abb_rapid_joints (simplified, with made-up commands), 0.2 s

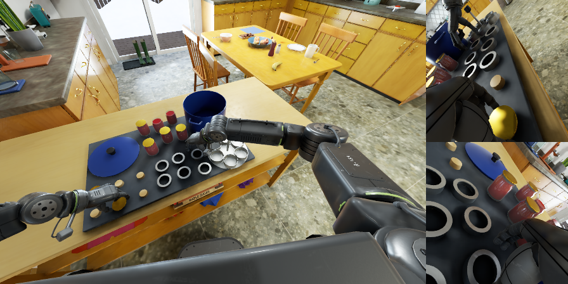R joints 67 28 -88 97 60 -48 14, 501 20 51, 0 0 -100, 52 85 0, 66, tips 13 0 105, 20 78 106, 5 79 105, -8 33 56, -18 33 50. L joints 33 96 -74 127 97 -20 -41, 319 308 35, 1 -1 -100, -58 82 -1, 31, tips 13 -9 105, 13 -68 105, 5 -37 61, -8 -33 55, -18 -33 49. Torso joints 719. Base. Camera 128 -8 583, 61 -8 -78, -12 -99 0
T_ROB_R: MoveAbsJ [67.2,28.4,-87.8,96.9,60.2,-47.8,14.3], v10, fine, tool0;
T_ROB_R: g_MoveTo 65.8;
T_ROB_R: Set_thumb [12.6,0.3,104.6];
T_ROB_R: Set_index [19.8,78.5,105.7];
T_ROB_R: Set_middle [4.9,79.0,105.5];
T_ROB_R: Set_ring [-8.0,33.3,55.6];
T_ROB_R: Set_little [-17.8,32.7,50.1];
T_ROB_L: MoveAbsJ [32.5,96.4,-73.6,126.7,96.7,-20.4,-40.8], v10, fine, tool0;
T_ROB_L: g_MoveTo 30.7;
T_ROB_L: Set_thumb [12.8,-9.2,104.7];
T_ROB_L: Set_index [12.5,-68.1,105.5];
T_ROB_L: Set_middle [5.2,-36.8,61.5];
T_ROB_L: Set_ring [-8.3,-33.4,54.9];
T_ROB_L: Set_little [-18.0,-32.6,49.4];
Set_torso [718.9];
Set_base [0.0,0.0,0.0];

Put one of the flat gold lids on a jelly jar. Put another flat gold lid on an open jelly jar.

T_ROB_R: g_MoveTo 65.7;
T_ROB_R: Set_thumb [12.7,0.2,104.6];
T_ROB_R: Set_index [19.8,78.4,105.7];
T_ROB_R: Set_middle [5.3,79.5,105.4];
T_ROB_R: Set_ring [-8.1,33.3,55.8];
T_ROB_R: Set_little [-17.6,32.7,50.3];
T_ROB_L: MoveAbsJ [32.8,96.9,-73.4,127.2,97.1,-20.7,-40.7], v10, fine, tool0;
T_ROB_L: g_MoveTo 29.2;
T_ROB_L: Set_thumb [12.7,-10.8,104.7];
T_ROB_L: Set_index [12.6,-66.9,105.4];
T_ROB_L: Set_middle [5.2,-36.7,61.5];
T_ROB_L: Set_ring [-8.3,-33.4,54.7];
T_ROB_L: Set_little [-17.8,-32.1,49.8];
Set_base [0.0,-0.1,0.0];
